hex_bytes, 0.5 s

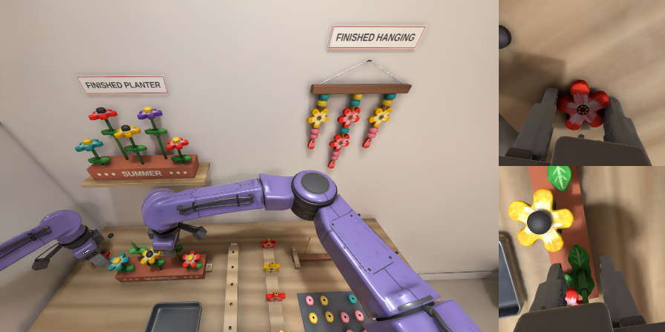R -236 507 258, -19 98 8, -4 -9 100, 36. L -543 632 281, 0 100 0, 77 0 -64, 48. Base. Camera 646, 0 60 80, 100 0 0

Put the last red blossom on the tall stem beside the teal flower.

84481C6B48008008009E680580E6A17E87FC89F990800800800
